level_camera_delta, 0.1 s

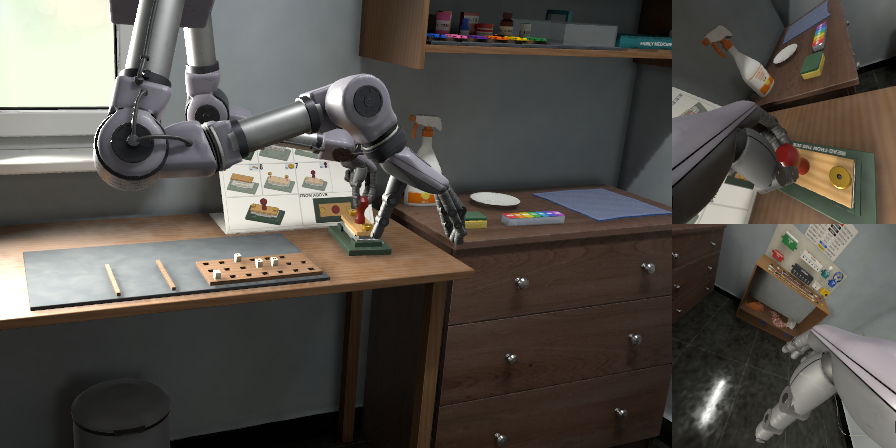R 140 341 1108, 0 100 0, 99 0 15, 96, tips 15 -12 123, 26 105 124, 5 106 125, -16 106 122, -40 102 103. L 94 498 1862, 0 100 0, -53 0 -85, 30, tips 15 -24 124, 22 -69 125, 5 -69 125, -12 -41 57, -27 -39 52. Base. Camera 1413, 2 29 96, 100 -6 0

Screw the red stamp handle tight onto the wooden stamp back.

R500500500t500500500 L500500501500502500485t502470490i499516496m500515495r500500500l500500499 B500500500
